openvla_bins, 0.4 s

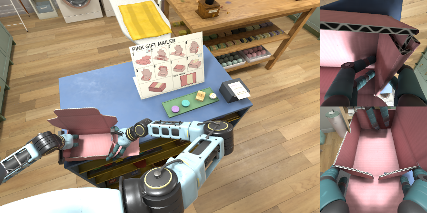R -234 183 835, -76 42 50, -10 -83 55, 112, tips 18 -76 125, 19 84 120, -19 70 127, -19 -70 127. L -430 170 844, -8 16 98, -99 10 -9, 7, tips 18 21 131, 19 -2 126, -19 -4 128, -19 28 134. Base. Camera 1627, 2 -56 -83

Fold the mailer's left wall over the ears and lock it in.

128 128 128 128 128 128 255 128 128 128 128 128 128 128 128 128 128 128 128 128 128 128 128 128 128 0 132 140 132 128 132 126 128 128 128 128 128 128 128 128 128
